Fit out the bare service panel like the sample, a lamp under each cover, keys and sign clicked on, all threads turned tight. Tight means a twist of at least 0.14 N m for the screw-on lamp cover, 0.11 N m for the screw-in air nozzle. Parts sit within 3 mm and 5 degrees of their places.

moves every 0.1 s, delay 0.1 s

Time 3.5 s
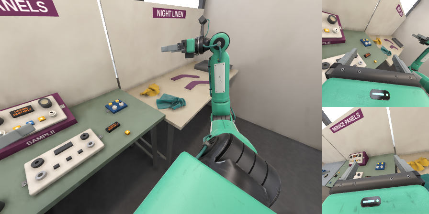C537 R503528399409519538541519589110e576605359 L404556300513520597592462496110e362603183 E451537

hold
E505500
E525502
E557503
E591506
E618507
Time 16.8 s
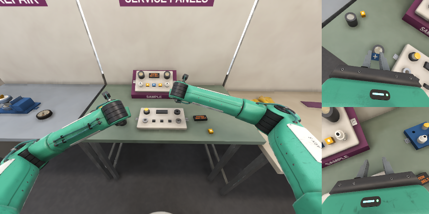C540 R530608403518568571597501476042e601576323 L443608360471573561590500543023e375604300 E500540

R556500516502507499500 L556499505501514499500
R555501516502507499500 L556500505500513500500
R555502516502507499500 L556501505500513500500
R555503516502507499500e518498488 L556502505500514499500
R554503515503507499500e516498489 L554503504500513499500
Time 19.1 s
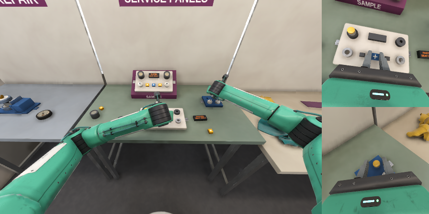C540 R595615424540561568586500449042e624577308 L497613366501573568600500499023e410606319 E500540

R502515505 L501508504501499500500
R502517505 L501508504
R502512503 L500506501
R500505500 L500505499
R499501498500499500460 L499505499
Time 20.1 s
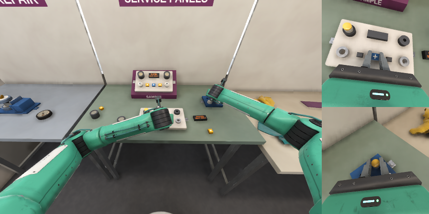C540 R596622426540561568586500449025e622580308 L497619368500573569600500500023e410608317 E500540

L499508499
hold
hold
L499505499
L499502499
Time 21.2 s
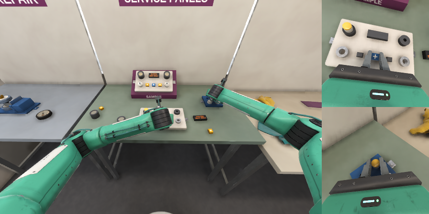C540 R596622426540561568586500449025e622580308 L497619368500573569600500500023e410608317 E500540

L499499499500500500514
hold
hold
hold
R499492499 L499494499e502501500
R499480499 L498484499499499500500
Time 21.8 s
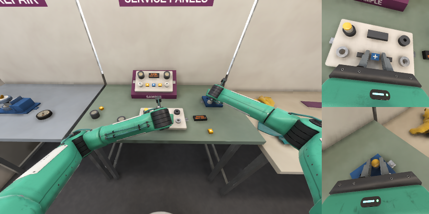C540 R596622426540561568586500449025e622580308 L497619368500573569600500500037e410608317 E500540

R491471494500497500500 L492479498497495500500
R478469485500492499500 L484482498494491499500
R465474477500488499500 L476488499491488499530e497491504
R456479471500486500500 L469491500489485499500e489482506
R453486469500486500500 L467494500489485498500e482475507
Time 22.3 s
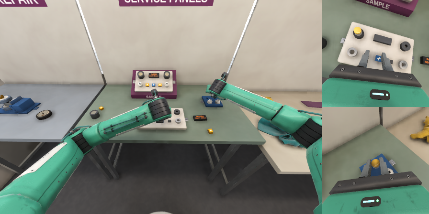C540 R588610420533561572591500459025e626575306 L491612367493578562599500511037e411605319 E500540

R450490467500485500500e506496495 L467496499489485498500e478472506
R449493466500485500500e503497497 L467498499490485497500e477474503
R450495466500485500500e501500499 L468498498490485496500e475476500
R450498466500486500500e498502501 L468499498490485496500e475477499
R450499466500486500500 L469499499490485496500e474476497
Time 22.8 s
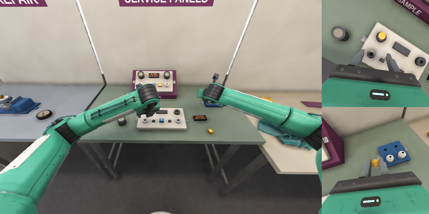C540 R563605403513561579599500484025e630574303 L475610367483589542592499538067e399591321 E500540

R450500466499485500500 L469500499490485495500e475477495
R449503465499485500500 L469501499491485494500e474477493
R450505466500486500500 L470502499491485494500e473478491
R453506468500486500500 L470502499491485493500e474477490
R460507472500488500500 L471503499492485493500e474479488
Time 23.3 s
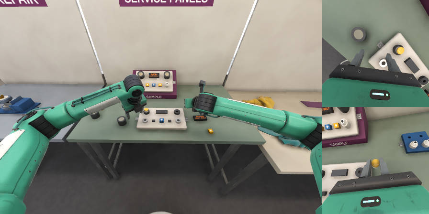C540 R537607385492561579599499510025e627575306 L458611367484596521578500562067e385579318 E500540

R470509478500491500500 L471504499493485492500e475484486
R482507486500494500500 L473505499493486492500e479494486
R492503493 L475506500494486492500e482502486
L479508500495488493500
L485507499496491495500
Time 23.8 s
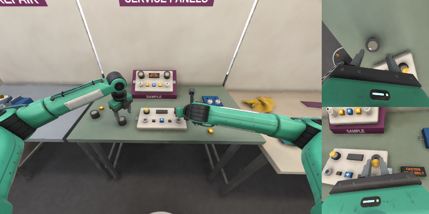C540 R523610375481561577597499525025e623578308 L444613367495600504558500581067e372573311 E500540

L491505499498494497500
L497502499
hold
hold
hold
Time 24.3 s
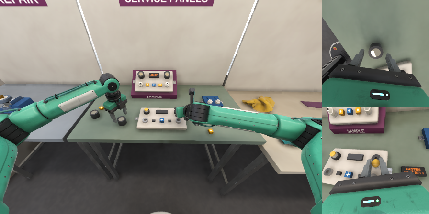C540 R523610375481561577597499525025e623578308 L439616367500600500550500586067e369574307 E500540

hold
R501500500 L501499499
R502500500
L501499499
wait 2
R496502511499500501500 L501509499499500499500
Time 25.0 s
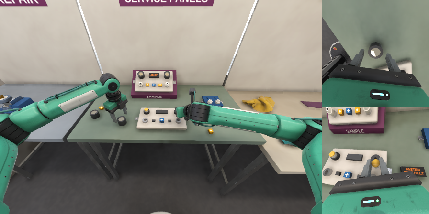C540 R524610376481561577597499525025e624578308 L439616367500600501550500586067e369574308 E500540

R493505522 L501518499
R493509521 L500520500
R496509512 L500515499
R499507504500500500500 L501507498
R500505500 L501501498501500500460
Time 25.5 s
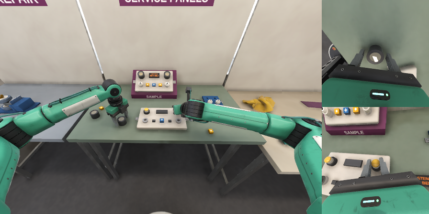C540 R521614384480562576597500525025e620580310 L440624367501600499550500586067e369578307 E500540

R500504498 L500499499500500500460
R500504499 L500499499500500500460
R500504499 L500499499500500500460
R500504499 L500499499500500500490
L500499499500500500490
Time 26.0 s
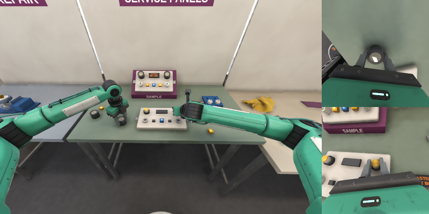C540 R521617384480562576597501525025e619582310 L440624367501600500550500586047e369578307 E500540

L500499499500500500490
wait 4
R500500498499500500514
hold
R500500499
hold
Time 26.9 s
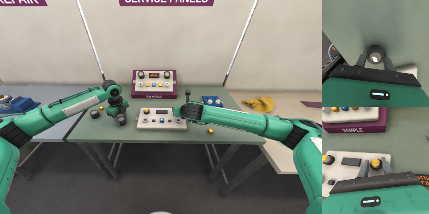C540 R521617384480562576597501525039e619582310 L440624367501600500550500586047e369578307 E500540

R500493499 L500493499
R501482498 L501481499
R508477492500501500500e507486498 L507471501500495501500
R521480483499502500500 L517468503500489501500
R533488474498503500500 L530471505500484500500
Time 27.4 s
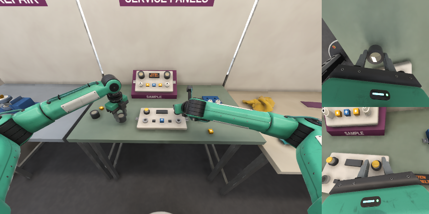C540 R523611382481562576597501524039e621579310 L442616368500600499546500589047e370576308 E500540

R539495469498504500500 L540476507501481500500
R542500467498505499500 L546482508500481500500
R542504467498505499500e532494465 L548486509500481500500e539491526
R541507467498504499500e531493462 L548490509500480500500e539481525
R540509467498504499500e529495460 L547492508501480500500e539482521
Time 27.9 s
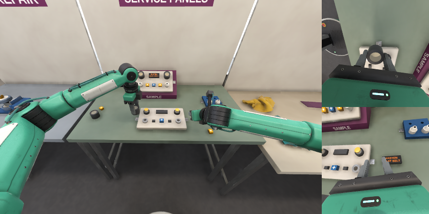C540 R544610365487565575599501517039e637575295 L464606372500600499513501599047e386571320 E500540

R539513468498504499500e526496458 L548494508501480500500e541491520
R536517471498504499500e523496460 L548496508500481500500
R529518475498503499500 L548497510500480500500
R520516482499503500500 L548498510501480500500
R511512490499502500500 L548500509501481500500
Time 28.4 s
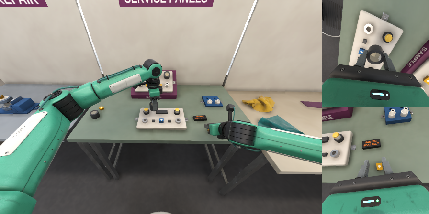C540 R562618351493568573599500510039e650573274 L490604378500600499476501597047e408566330 E500540

R504505496 L547501509501481500500
L546503509501481499500
L544505508501481499500
R498499499 L539506506501484499500e543499500
L530507504501488500500e536498499
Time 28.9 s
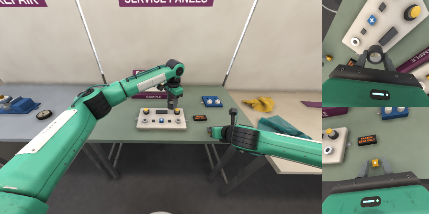C540 R564621349494568573600500509039e651573270 L515606383500600499444501583047e434566333 E500540

L517505503501492500500e521499498
L505502501
hold
L498499499
hold
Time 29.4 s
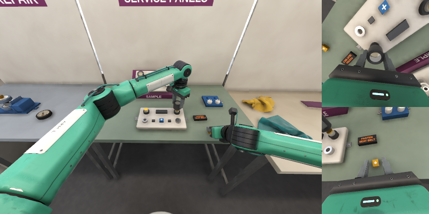C540 R564620349494568573600500509039e651573270 L521607384500600500436500577047e444565333 E500540

hold
hold
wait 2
R498499499 L497499499
hold
hold
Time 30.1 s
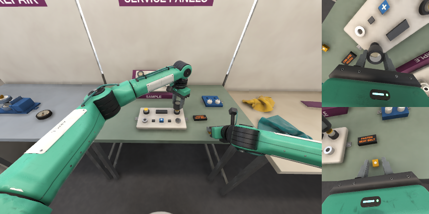C540 R564620349493568573600500509039e651573270 L521608384500600500436500577047e443565333 E500540

hold
R498505502 L500506498500500499500
R498511504 L501513497
R498513504 L500515498
R498510502 L500512498500501499500
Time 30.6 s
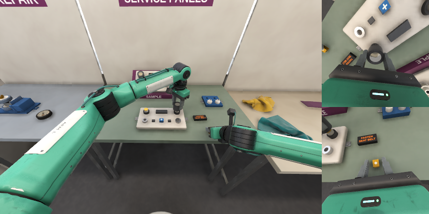C540 R563623350494568573600500509039e650575271 L521611384501600500436500577047e443567333 E500540

R499506500 L500509498500508499500
R499501499500500500461 L499507498500515500500
L499505498500519500500
L499504499500520500500
L499502499499519500500
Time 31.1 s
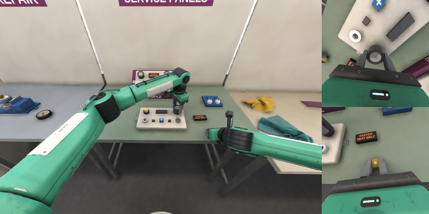C540 R563626351493568573600500509019e650576272 L521616384502600500452501588048e442570333 E500540

L499501498500518500500
L499501498500512500500
hold
hold
L499499499
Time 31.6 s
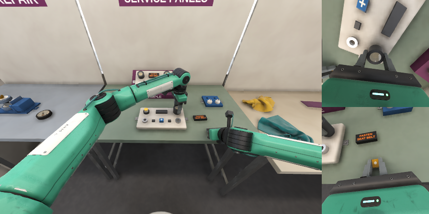C540 R563626351493568573600500509019e650576272 L522616384501600500475500597047e443570333 E500540

hold
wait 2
L499500499500520500500
L499501499500540499500
L499501499500549499500
L498501499500548499500e500497500
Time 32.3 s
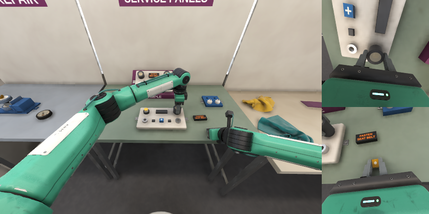C540 R563626351493568573600500509019e650576272 L522616384501600500512500599047e443569333 E500540

L499500499500548499500
L499500499501549499500
L499500499501549499500
L499499500501549499500
L499499500501549498500e500495501
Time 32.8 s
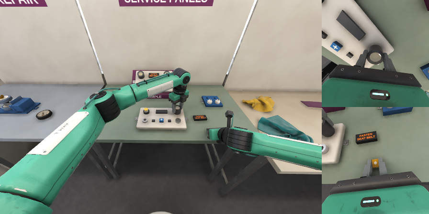C540 R563626351493568573600500509019e650576272 L521616383500600499585500552047e443568333 E500540

L499499500501549498500
L499499500501549498500
L500498500500549498500
L500498500500549498500
L500498500500546497513
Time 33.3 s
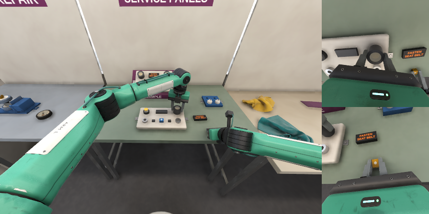C540 R563626351493568573600500509019e650576272 L521616383500600499590500456047e443566333 E500540

L500498500500528497500e498498500
L499498499500510498500
hold
hold
hold
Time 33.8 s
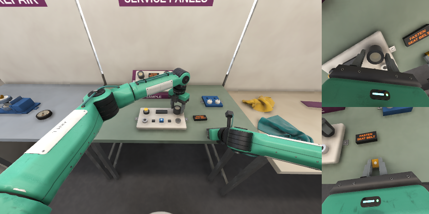C540 R563626351493568573600500509019e650576272 L521616384502600499576498435060e442566333 E500540

hold
L499499499500477500500
L499499499500454500500
L499499499499445500500
L499500499499445501500e504502499
L500500499499444501500
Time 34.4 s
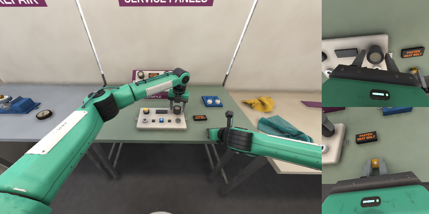C540 R563626351493568573600500509019e650576272 L521616384502600499599498483060e442567333 E500540

L500498499500444500500
L499499498500444500500e502503500
L498499499499444500500
L499499499499444500500
L499499499499444501500e504502499
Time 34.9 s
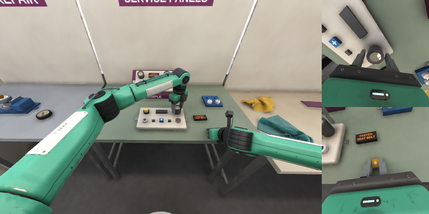C540 R563626351493568573600500509019e650576272 L521616384502600500565499576060e442568333 E500540

L499499498499444501500
L499498499499444500500
L499499499499444500500e502503499
L499499499499444501500
L499499499500444501500
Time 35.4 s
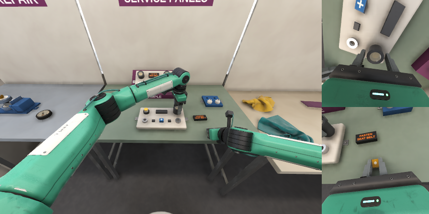C540 R563626351493568573600500509019e650576272 L521616384502600499469501595060e443570333 E500540

L499499499500444500500
L499499499499443500500e503504499
L499499499499445500500
L499499499499445500500
L499499499499444500500e503504499
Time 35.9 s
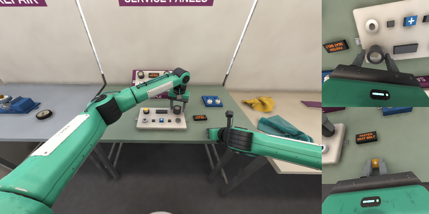C540 R563626351493568573600500509019e650576272 L522616384502600499402502522060e443572332 E500540

L499499498499444501500
L499499499500444501500
L499499499500444500500
L499499499500445500500e503505499
L499499498499444500500
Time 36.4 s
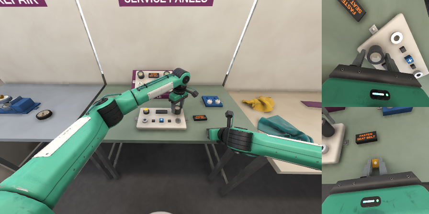C540 R563626351493568573600500509019e650576272 L521616384502600500432501427060e444575332 E500540

L499499498499448500500
L499499499500467500500
hold
L499499499500498500500
L499499499500500500479
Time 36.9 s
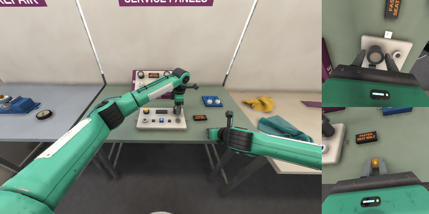C540 R563626351493568573600500509019e650576272 L521616384502600500496500400060e445578331 E500540

hold
hold
hold
hold
hold
L499499499501523500500e502494502
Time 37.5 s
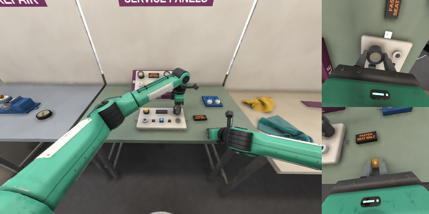C540 R563626351493568573600500509019e650576272 L521616384502600499496499400048e445578331 E500540

L499499499501546500500
L499499499501555499500
L499499499501556499500e499493501
L499499499501556499500
L499499499502556499500
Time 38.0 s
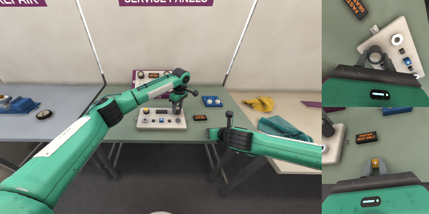C540 R563626351493568573600500509019e650576272 L521616383501600499423500437048e444575332 E500540

L500499499502556498500
L500499499501557498500e499494501
L500499499501556498500
L500499499501555498500
L500499499501555498500
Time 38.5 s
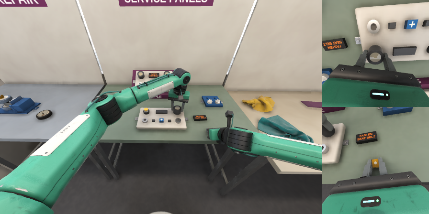C540 R563626351493568573600500509019e650576272 L521616383500600499406500534048e444572332 E500540

L500499499500556498500e499496500
L500499499500556498500
L500499499500556498500
L500499499500556498500
L500499499500556498500e501496501
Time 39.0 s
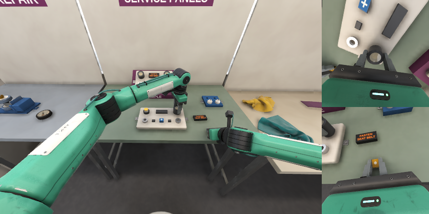C540 R563626351493568573600500509019e650576272 L521616384500600500481500598048e443570333 E500540

L500499499500556498500
L500499499500555499500
L500499499500556499500
L500499499500556499500e502495500
L500499498501556499500
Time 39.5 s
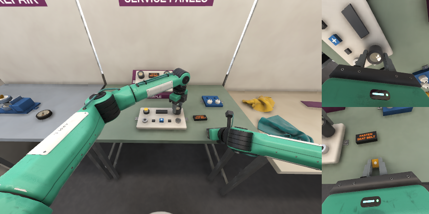C540 R563626351493568573600500509019e650576272 L521616384501600499575500567048e443568333 E500540

L500499498501556499500
L500499498501556499500
L500499498501556498500
L500499498501557498500e499497500
L500499498501553498512
